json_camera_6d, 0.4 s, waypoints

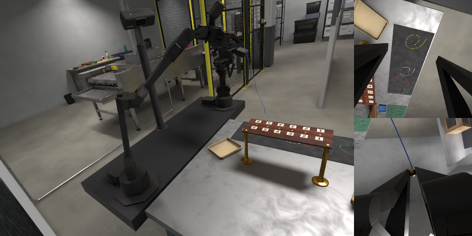R 236 -279 698, 97 6 22, -17 -46 87, 8. L 263 -212 986, 24 87 44, 61 -48 62, 66. Camera 616, -18 -88 -43
{"right": {"position": [0.236, -0.279, 0.698], "rotation": [-0.153, 0.888, 0.433, -0.175, -0.456, 0.873], "gripper": 0.008}, "left": {"position": [0.263, -0.212, 0.986], "rotation": [-0.753, -0.120, 0.647, 0.614, -0.482, 0.625], "gripper": 0.066}}

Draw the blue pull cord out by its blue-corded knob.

{"right": {"position": [0.191, -0.256, 0.749], "rotation": [-0.360, 0.872, 0.332, -0.250, -0.433, 0.866], "gripper": 0.000}, "left": {"position": [0.264, -0.212, 0.986], "rotation": [-0.753, -0.120, 0.647, 0.614, -0.482, 0.625], "gripper": 0.066}}
